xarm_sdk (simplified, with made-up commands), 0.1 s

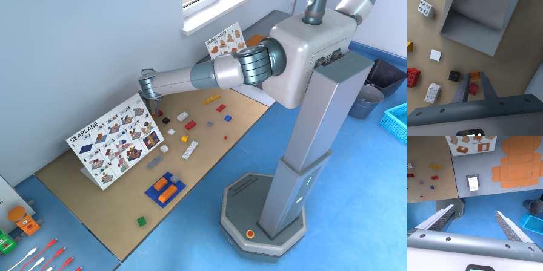R 414 -439 550, 0 0 -100, 0 -100 0, 128. L 661 377 51, -5 7 -100, 70 71 1, 30. Base. Camera -468 846 1168, 54 -40 -74, -59 -80 0
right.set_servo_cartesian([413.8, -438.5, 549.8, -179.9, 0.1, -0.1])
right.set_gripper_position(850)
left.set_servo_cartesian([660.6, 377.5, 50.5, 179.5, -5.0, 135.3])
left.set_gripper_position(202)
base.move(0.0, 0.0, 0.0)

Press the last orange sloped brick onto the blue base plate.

right.set_servo_cartesian([413.9, -438.6, 549.8, -179.9, 0.0, -0.1])
left.set_servo_cartesian([596.5, 331.3, 66.5, 180.0, -5.0, 146.4])
left.set_gripper_position(0)
base.move(0.0, -0.2, 0.0)
